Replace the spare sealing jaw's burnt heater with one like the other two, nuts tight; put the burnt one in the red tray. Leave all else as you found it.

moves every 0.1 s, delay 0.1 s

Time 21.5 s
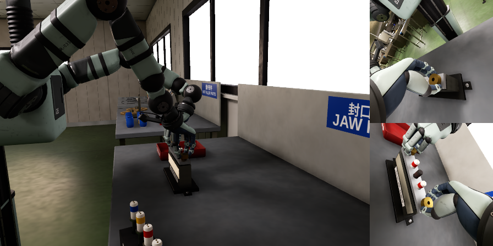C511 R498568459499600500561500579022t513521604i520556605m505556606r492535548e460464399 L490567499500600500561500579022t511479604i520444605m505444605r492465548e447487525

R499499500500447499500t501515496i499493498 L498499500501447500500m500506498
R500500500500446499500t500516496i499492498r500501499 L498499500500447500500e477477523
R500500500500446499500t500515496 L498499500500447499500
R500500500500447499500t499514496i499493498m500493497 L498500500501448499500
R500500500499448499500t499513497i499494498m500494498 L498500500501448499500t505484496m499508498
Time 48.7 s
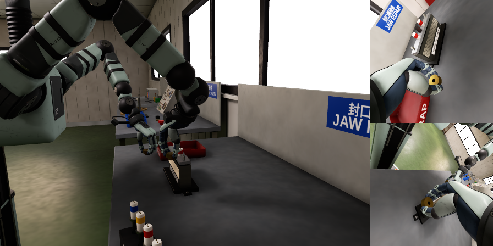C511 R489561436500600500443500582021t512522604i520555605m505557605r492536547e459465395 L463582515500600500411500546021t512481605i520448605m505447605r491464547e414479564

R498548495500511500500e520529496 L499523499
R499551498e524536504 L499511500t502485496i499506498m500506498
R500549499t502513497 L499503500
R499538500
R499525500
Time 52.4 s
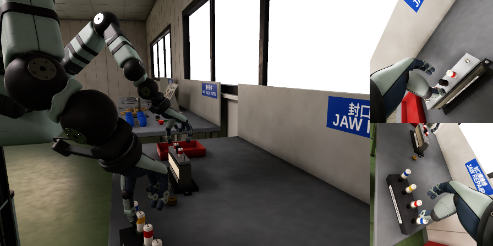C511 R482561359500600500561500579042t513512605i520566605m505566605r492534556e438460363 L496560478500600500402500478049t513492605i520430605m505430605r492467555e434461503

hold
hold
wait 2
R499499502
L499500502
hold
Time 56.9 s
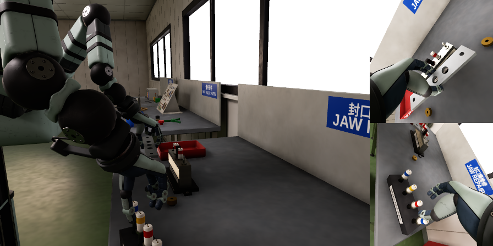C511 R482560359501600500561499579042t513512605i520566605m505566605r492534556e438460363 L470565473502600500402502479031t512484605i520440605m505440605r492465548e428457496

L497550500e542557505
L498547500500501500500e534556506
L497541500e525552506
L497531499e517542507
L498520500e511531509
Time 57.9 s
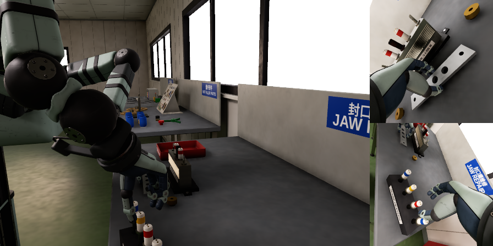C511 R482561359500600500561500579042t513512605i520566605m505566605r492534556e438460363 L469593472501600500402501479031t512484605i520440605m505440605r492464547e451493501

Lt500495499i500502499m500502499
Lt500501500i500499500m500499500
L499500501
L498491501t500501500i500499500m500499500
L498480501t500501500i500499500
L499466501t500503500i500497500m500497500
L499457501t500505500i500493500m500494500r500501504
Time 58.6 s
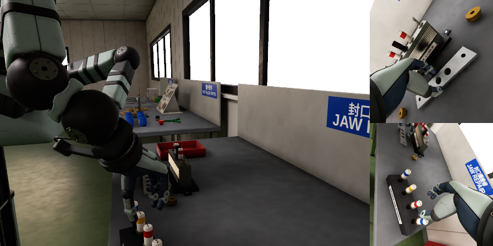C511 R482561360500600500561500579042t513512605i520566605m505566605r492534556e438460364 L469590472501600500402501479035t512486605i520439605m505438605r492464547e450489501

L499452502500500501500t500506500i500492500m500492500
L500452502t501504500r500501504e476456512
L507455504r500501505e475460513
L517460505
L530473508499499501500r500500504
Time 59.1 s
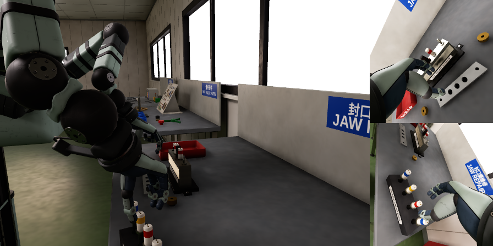C511 R482560360500600500561500579042t513512605i520566605m505566605r492534556e438460364 L470565473501600500402501479048t512491605i520430605m505430605r492466551e439468508

L539488511r500500502
L543497513
L539501511
L527503508
L515505505
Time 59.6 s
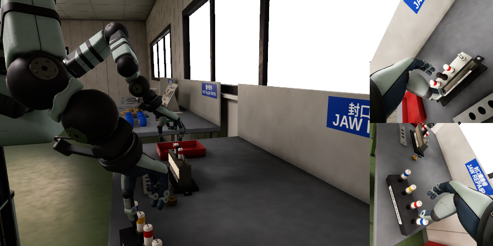C511 R482561360500600500561500579042t513512605i520566605m505566605r492534556e438460363 L491558478500600500402500479049t513492605i520430605m505430605r492466555e439468517

L506503503
L501501501
L499500501500500500500
hold
hold
R499507502t500502500i500498500m500499500 L498509500t500498500i500502500m500502500
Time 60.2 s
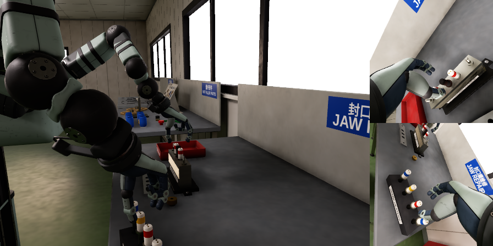C511 R482560360500600500561500579042t513512605i520566605m505566605r492534556e438460363 L496560479500600500402500479049t513492605i520430605m505430605r492466555e440470517

R499515504t500505500i500495500m500495500 L498519499500499500500t500495500i500505500m500505500
R499519504t500505500 L499521499t500492500i500509500m500509500
R499518502t500505500i500495500m500496500 L499517500t500495500i500505500m500505500
R498516501t500502500i500499500m500499500 L498510501t500496500i500505500m500505500
R498512501500501500500t500507499i499497500m500497500r500500499 L498503501t500496500i500503500m500503500
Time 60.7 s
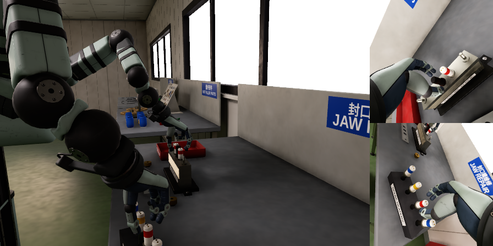C511 R482568361500600500561500579032t513517605i520562605m505562605r492534556e442464361 L496568478500600500402500478036t513486605i520437605m505437605r492466555e443475515

R498506501t500502500i500499500m500498500r499500500 Lm500503500
Rt500504499i500497500r500500499 Lt500496499i499503499m500503499
Rt500498500i500499500r500500501 Lt500499500i500501500m500501500
Ri500500501 L499499501t500499500
Rt500500501i500499500m500499500 Li500500501m500501500
Rt500504500i500495500m500496500 Lt500496500i500504500m500505500
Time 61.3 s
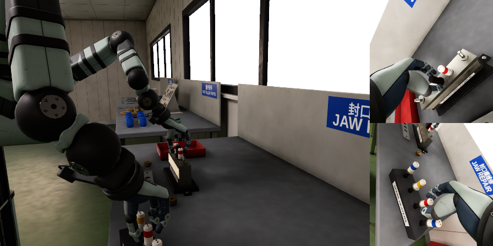C511 R482572361500600500562500579027t513520604i520559606m505559605r492534556e443467360 L496569478500600500402500478028t513481604i520440605m505440605r492466555e444476515

Ri500493499 Lt500495500i500506500
Rt500505500i500494500m500496500 Lt500495500i500506500m500505500
Rt500504500i500495500m500496500 Lt500495500i500506500m500505500
Ri500495500m500496500 Li500506500m500505500
Rt500504500i500495500m500496500 Lt499496500i500506500m500505500
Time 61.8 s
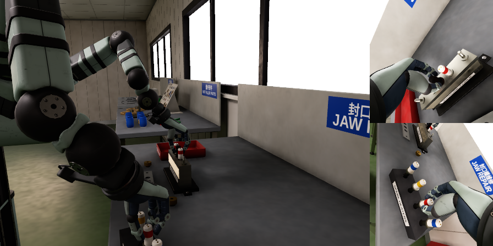C511 R482572361500600500562500579015t513525604i520551605m505554605r492534556e443467360 L496569478500600500402500478015t513475605i520448606m505447605r492466555e444476515

Rt500504500i500495500m500496500 Lt499500500i500506500m500505500
Rt500499500i500499500m500496500 Li500502500m500505500
Rt500501499i499498499m500499500 Lt501496499i499503499m500501499
Rt500506498i499496498m500499499r500500499 Lt501490497i499503498m500502498r500500499
Rt501510498m500499499r500500497 Lt501489497i499504498r500500497
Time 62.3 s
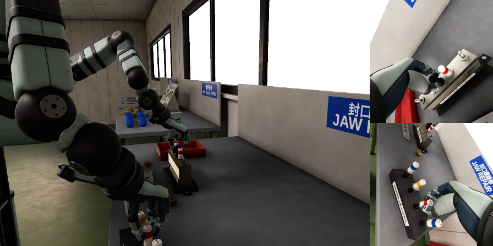C511 R482572361500600500562500579011t513525605i520548605m505550605r492534556e443467360 L496569478500600500402500478011t512475605i520452606m506452606r492466555e444476515

R498498501t501508498 L498498501t501492498i499503499e501503501
R498491501m500498499 L499491501i499504499e499498502
R499481501r500500498 L499482501r500500498e495492502
R499471501m500497499r500500498 L498472501r500500498e491486502
R498464501r500500498e492481515 L498466501r500500498e489483503
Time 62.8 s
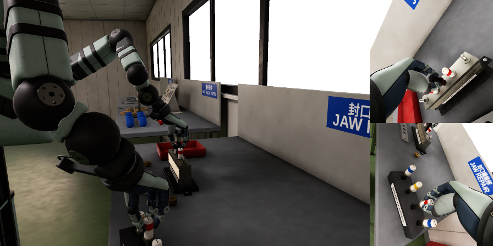C511 R482567361500600500562500579009t513528604i520548605m505551605r492534553e442464361 L496564478500600500402500478010t512474604i520452606m506451605r492466552e443474516

R498460501t501507498i499496499m500496498r500500498e496481521 L498461501r500499498
R499459502t501508498r500500498e498483523 L498460503500499500500t501492498i499505498m499504498
R500459504i499495499r500500498e495484523 L498461510500498500500t501491498r500499498
R500461510500501500500r500501498e495485525 L497466519500496500500
R502472524500504500500e498486530 L495478535500492500500r500499498
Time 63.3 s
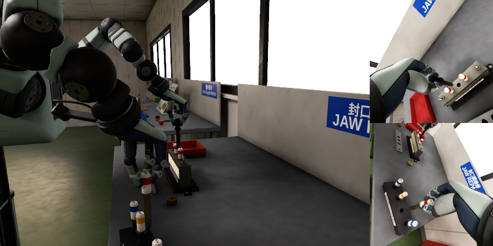C511 R483545362500600500562500579009t513528604i520548606m505551605r492534550e438454373 L495543481500600500403500476009t512473604i520452606m505451605r492465549e435463519

R505485538500506500500 L494491548500490500500
R506494545500507500500r500501499 L494499555500488499500
R507498546500507500500 L493502555499487497500
R507499546500507500500 L492506553497485492500
R506499545500507500500 L491511552495483486500
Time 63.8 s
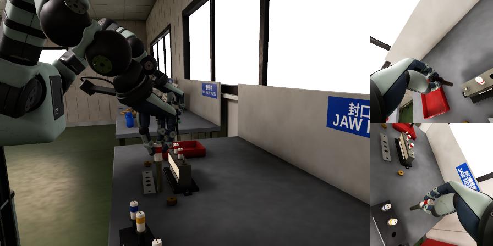C511 R487540383500600500571500571009t513528604i520547606m505551605r492535548e437447391 L493540508503600498410502456009t512473604i520452606m505451605r492464547e427461534

R505499546500508500500 L490517552492481481500e486520542
R506499546501508500500 L490522550488480477500
R507499547501507500500 L490526548484479474500
R506499545500507500500 L491526544482480473500
R505499540500507499500 L493524539482483476500
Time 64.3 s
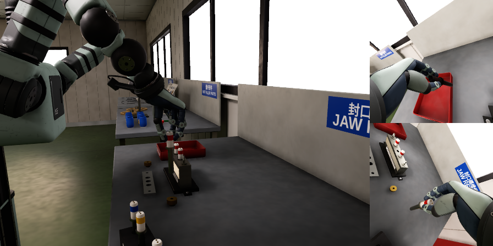C511 R491540407499600500580501560009t513528604i520547606m505551605r492536548e435445413 L491552534544588484438517424009t512473604i520452606m505451605r492464547e418472557

R504499536500506499500e489504530 L493522535482486479500
R504499532501505500500e488501519 L494520530483488482500e453552537
R504499529501505500500e489499512 L494519526485490484500e458546526
R504499526500505500500e490498508 L496518523487492486500e471533514
R504499524500504499500e491498506 L498517520488493488500e486524507
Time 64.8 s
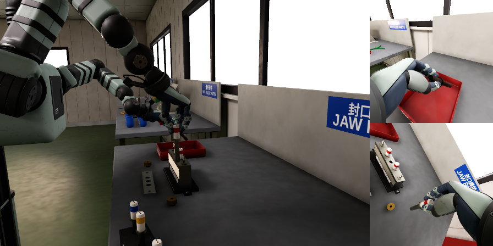C511 R494540426500600500586501551009t513528604i520547606m505551605r492536548e429446427 L489563553575561475464506407009t512473604i520452606m505451605r492464547e398497577

R504499523501504499500e493499504 L499517513492496491500e500516502
R504500520501503500500e495500503 L499517505496498495500
R502499512500502500500e498499499 L500510500
Re500498496
L500498498
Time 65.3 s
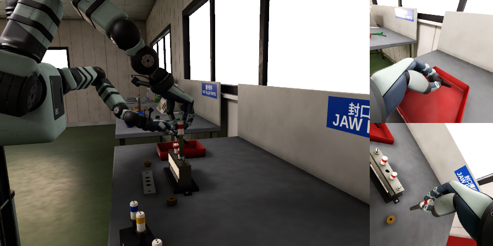C511 R497540437500600500589500546009t513528604i520547606m505551605r492536548e425445429 L489571558582551474470500405009t512473604i520452605m505451605r492464547e397505579

hold
Li499506498m500503499
L499499499
hold
hold
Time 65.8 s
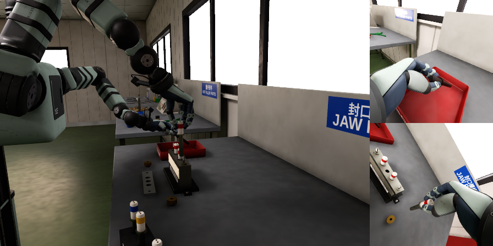C511 R496540437500600500589500546009t513528604i520547606m505551605r492536548e425445428 L489571558582550474470500405009t512473604i520452605m505451605r492464547e397505579

R499500497 L499498498
R499500496 L499498497
L499498497
hold
hold
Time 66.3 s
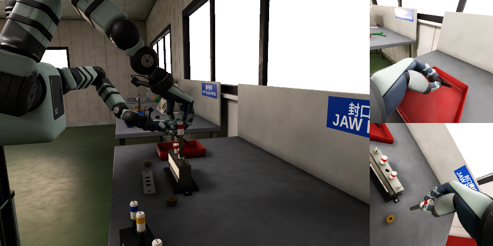C511 R496540436500600500589500546009t513528604i520547606m505551605r492536548e425445428 L489571558582550474470500405009t512473604i520452605m505451605r492464547e397505579

Rt502508498r500501499 L501507501499501499500
L503515502
L502519502
L500518500
L499516499
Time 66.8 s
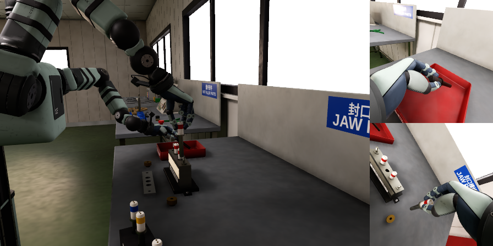C511 R496540436500600500589500546009t513528604i520547606m505551605r492536547e425445428 L490577559582550473469500405009t512473604i520452605m505451605r492464547e402507578

L499513498
L499507499
hold
L499499499
hold
hold
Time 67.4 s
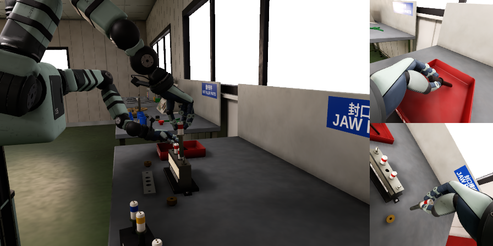C511 R496540436500600500589500546009t513528604i520547606m505551605r492537547e425445428 L490582559583550473469500405009t512473604i520452605m505451605r492464547e406510576

hold
hold
L499499500
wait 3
Lt501495499i499503499m500501500
Lt500499500i500501500m500501500
Lt500501500i500499500m500499500
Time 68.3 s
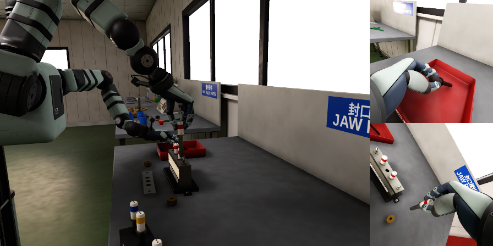C511 R496540436500600500589500546009t513528604i520547606m505551605r492537547e425445428 L490582559583550473469500405010t512473605i520452605m505451605r492464547e406510576

Li500499500
Lt500501500i500499500m500498500
L499497499t500501500i500498500
L495489500t500505500i500495500m500494500
Re502500496 L492481501t501507500i500490500m500490500r500501504
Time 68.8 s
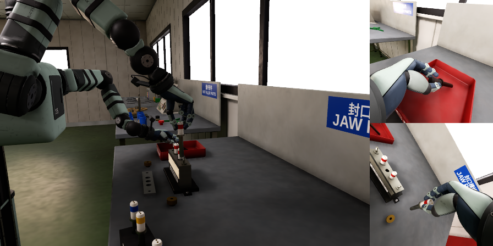C511 R496540436500600500589500546009t513528604i520547606m505551605r492537547e425445428 L490581559583549473469500405014t512476605i521450606m505448605r492464547e406510576

Re503495482 L493486500t501510500i500488500m500489500
R499499498e505492467 Lt501511500i499487500m500489500r500501505
Re507493460 Lt500511500i499488500m500489500r500501504
Re509496459 Lt500507500r500501504
Re510499459
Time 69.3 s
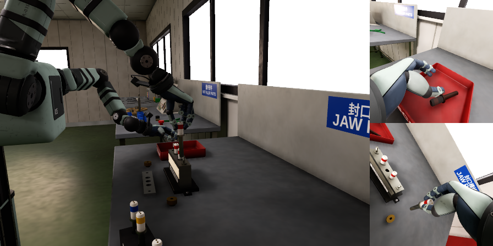C511 R496540436500600500589500546009t513528604i520547606m505551605r492537547e427442416 L488577560583550473469500405044t513489605i520433606m505433605r492466553e400508578

Re511502460 L499499499
Re513506460
R499499498500501500500e514509462
R499500498e516513463
Re517516465
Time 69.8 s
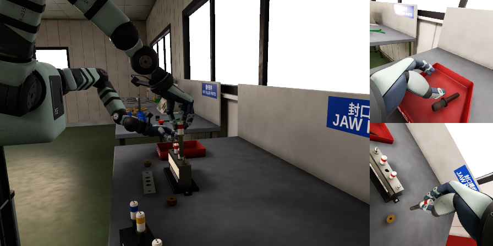C511 R496540436500600500589500546009t513528604i520547606m505551605r492537547e432444393 L488577560583550473469500405049t513491605i520430606m505430605r492466555e400507578

Re517518468
Re518520470
R499499501e517519478 L497495500
R498499510500502500500e513509499 L492480501502501500500
R497499521500504500500 L487468499507504502500
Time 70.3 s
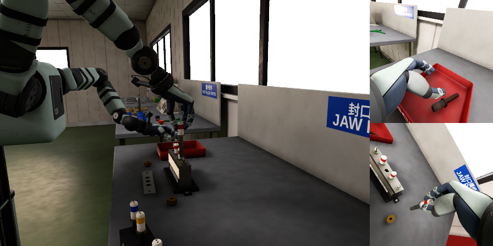C511 R497540436500600500589500545009t513528604i520547606m505551605r492537547e440453376 L487575560582550473469500405049t513491605i520430606m505430605r492466555e400507578

R496499532500506500500 L486471490517511504500
R495499538500507500500 L490482480527517507500
R496500540500507500500 L495490475531522509500
R497501539501507500500 L497494473532525510500e500491499
R496500538501507500500 L497496473530527510500e497490499
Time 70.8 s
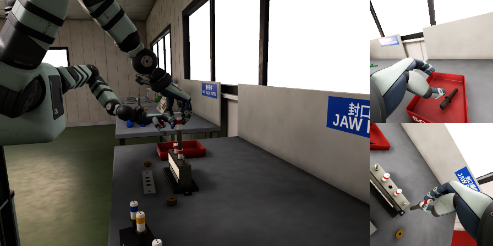C511 R495541456500600500594500535009t513528604i520547606m505551605r492537547e444450395 L482565552569569477443531424049t513491605i520430606m505430605r492466555e390503580

R495499538500507500500 L496496472528528511500
R495499538500507500500 L496495473526530511500
R495503536501506500500 L496496473524531512500
R497512525501504500500e500509534 L497497473521532513500
R499519513500503500500t500508498i499495498m500497499 L498497473519533514500
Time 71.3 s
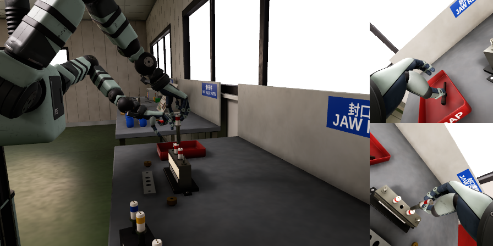C511 R494542476500600500597500523009t513528604i520547606m505551605r492537547e444452418 L480564537542590486410540487049t513491605i520430606m505430605r492466555e391492578

R500520503 L498497473516534515500
R499516499 L497496473514535516500
R499508498 L497496474511534515500
R499502499 L497497476509531514500
L497498482505523511500
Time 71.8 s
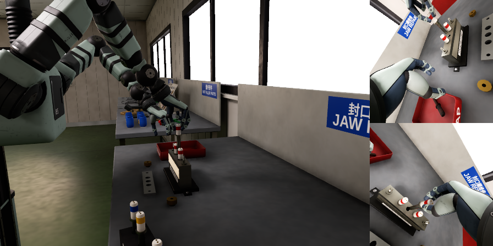C511 R494550478500600500598500521009t512528604i521547605m505551605r492537547e446456425 L478563524511599496416511553049t513491605i520430606m505430605r492466555e404472565

L498498488503516508500
L499498493501508504500
hold
hold
R499499498 L499500499500500500500
hold
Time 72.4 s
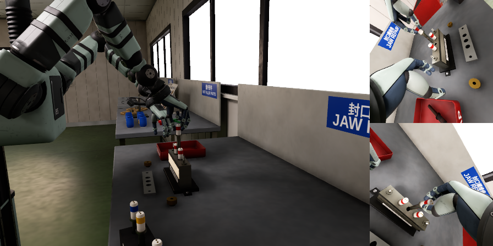C511 R494550479500600500598500521009t512528604i521547605m505551605r492537547e446456426 L477562520501600500428501569049t513491605i520430606m505430605r492466555e411468559

hold
hold
hold
R497503499500500499500
R495507500499500498500t502508498i499496499
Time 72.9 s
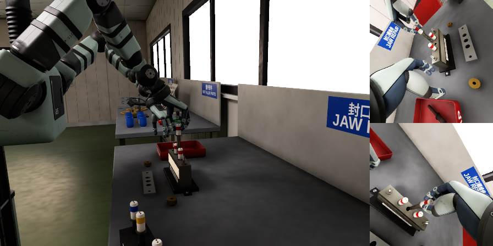C511 R494550478500600500598500521009t512528604i521547605m505551605r492537547e446456426 L477563520500600500428501569049t513491605i520430606m505430605r492466555e411468559

R496510500
R498510499
R499510498
R500509498 L499499498
R499505499
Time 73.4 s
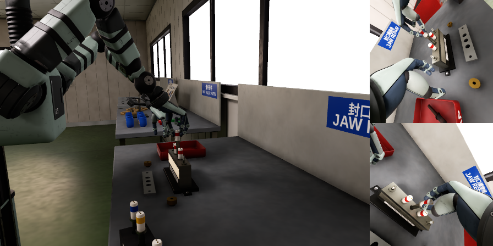C511 R493556479501600499598499521009t513528605i521547606m506551605r492537547e447458429 L477563520500600500428501569049t513491605i520430606m505430605r492466555e411468559

hold
hold
hold
hold
R500507498
R500515498
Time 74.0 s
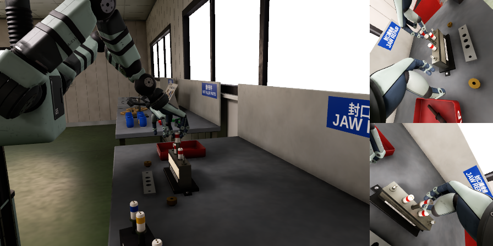C511 R493557479501600499598499521009t513528605i521547606m506551605r492537547e448459429 L477563520500600500428501569049t513491605i520430606m505430605r492466555e411468559

R499520499
R499521499
R499519499 L499499499
R499515499
hold
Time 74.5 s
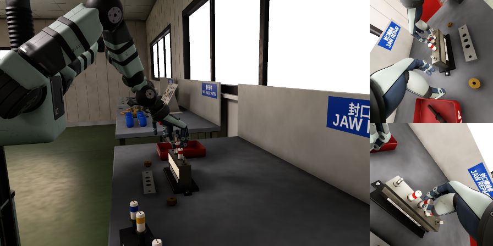C511 R493567479501600499598499521009t513528604i521547606m506551605r492537547e452465433 L477563520500600500428501569049t513491605i520430606m505430605r492466555e411468559

R499502499
hold
hold
Rt501506499i499497499
Rt500502500i500499500m500499500
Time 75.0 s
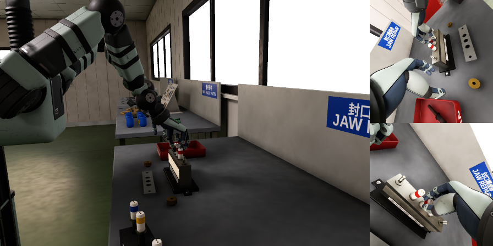C511 R493569479501600499598499521008t513528604i521547606m506551605r492537547e452466434 L477563520500600500428501569049t513491605i520430606m505430605r492466555e411468559

Rt500499500i500501500m500501500
R498498498
R498488498t500499500i500501500m500501500
R499477497500499500500t500499500i500501500m500501500
R499472490500491500500t500497500i500503500m500503500
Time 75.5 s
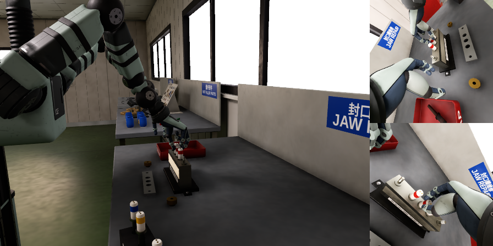C511 R493566479501600499598499521012t513527605i521548606m506553605r492537547e452465433 L477563520500600500428501569049t513491605i520430606m505430605r492466555e411468559

R498474481500481500500t500494500i500508500m500506500r500499502
R498485472500471500500t500491500i499512500m500509500r500498505
R497496465500465500500t500491500i499512500m500508500r500498505 L500500496500499500500
R497500463500463500500t500494500m500505500r500498505e516507429 L498503487500493500500
R497500463500461500500m500501500r500499504 L496506475501486500500
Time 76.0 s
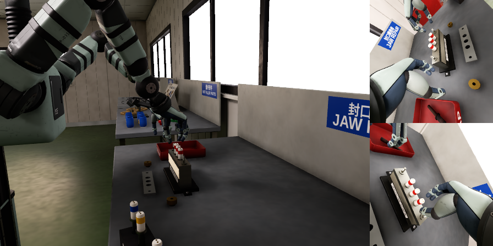C511 R491558466501600499578500563031t513518605i520561606m506562605r492534551e452457410 L477563519500600499427501568049t513491605i520430606m505430605r492466555e411468558

R497500463499461500500 L493509463501478500500
R497499464500461500500r500500502 L492512455501473500500
R497499465500463500500 L491513452501472500500e541492450
R497500467500465499500 L492512453501472499500e543497442
R497504469499466499500 L493511455500472499500e542504435
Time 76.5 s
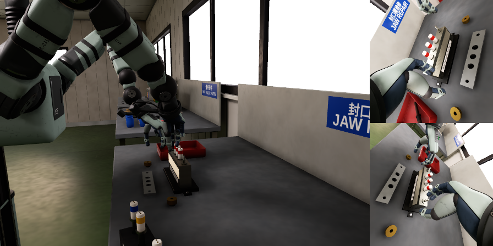C511 R490557447500600500518500598034t513516605i520563606m506563605r492534555e454463380 L473569497499600501405499530049t513491605i520430606m505430605r492466555e424464543

R496509470499467500500 L494511456499473498500e538511429
R496518474499471500500 L494514458500474498500e532519426
R497530480500477500500 L494521462500476499500
R498538486500484500500 L495526472500481499500e518528443
R498540493499492500500 L497525486500490499500e516530475
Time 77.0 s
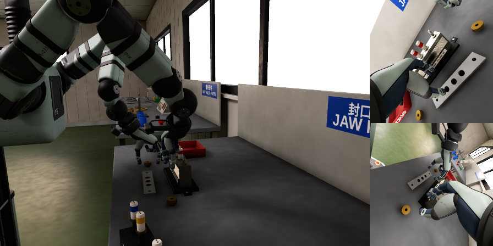C511 R488568433500600501467499594034t513516605i520563606m506563605r492534555e458470377 L469579474500600500401500484049t513491605i520430606m505430605r492466555e442471504

R498536500499497500500 L498518497e512525497
R498529503 L498509502499499500500e507515504
R499518502 Le504508506
R498508499500500499500 Le504507508
R498501499
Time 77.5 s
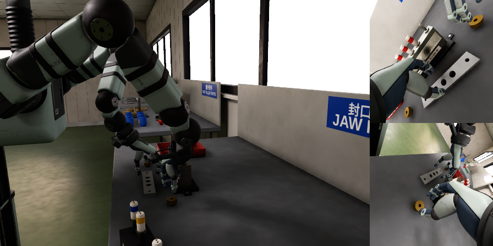C511 R488583433499600500462500592034t513516605i520563606m506563605r492534555e466480381 L469585472500600500402500478049t513491605i520430606m505430605r492466555e447482499

R499499500
hold
hold
hold
hold
hold
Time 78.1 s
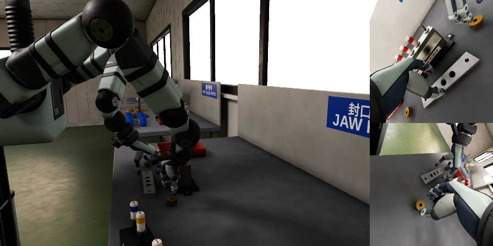C511 R488583432500600500462500592034t513516605i520563606m506563605r492534555e466480381 L469585472500600500402500478049t513491605i520430606m505430605r492466555e447483500

hold
R499499501
R498499503 L498500502
hold
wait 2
R499499500 L498508501501502499500m500501500
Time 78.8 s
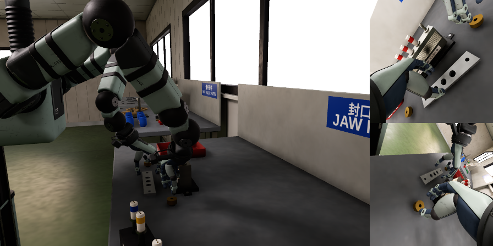C511 R488583433500600500462500592034t513516605i520563606m506563605r492534555e466480382 L469585472500600500402500478049t513491605i520430606m505430605r492466555e447483500

L498517501501504498500
L498520501e507521499
L499516501e507522505
L499509501e505515506
Le501505501
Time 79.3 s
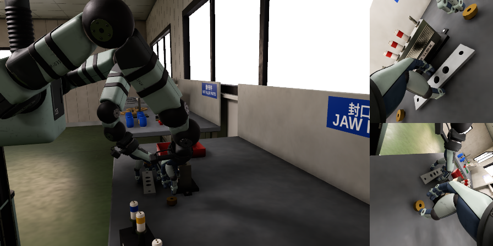C511 R488583433500600500462500592034t513516605i520563606m506563605r492534555e466480382 L469593473502600501402502482049t513492605i520430606m505430605r492466555e450491499

Lt500499500
hold
Li500501500m501502500
Lt500496500i500504500m501505500
Lm500505500
Li500504500m500505500
